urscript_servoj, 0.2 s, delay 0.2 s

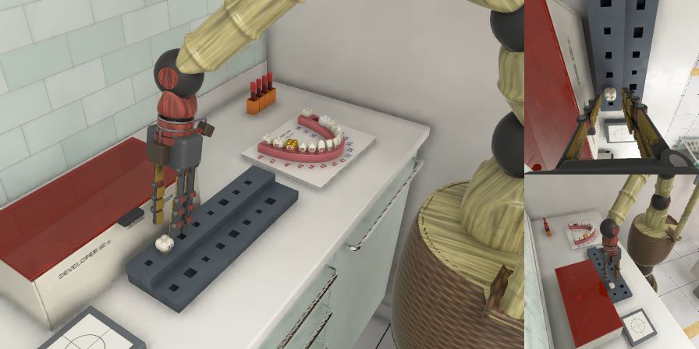R joints -28 17 29 85 18 43 -73, 561 350 115, 0 23 -97, -100 1 0, 42. Torso joints 260. Camera 30 828 710, 45 -68 -58, -83 -56 0
servoj([-0.4913, 0.2997, 0.5058, 1.4851, 0.3061, 0.7521, -1.2802])
rq_move(174)
set_torso([0.260])

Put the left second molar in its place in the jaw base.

servoj([-0.4947, 0.3197, 0.5155, 1.4733, 0.3271, 0.7305, -1.3009])
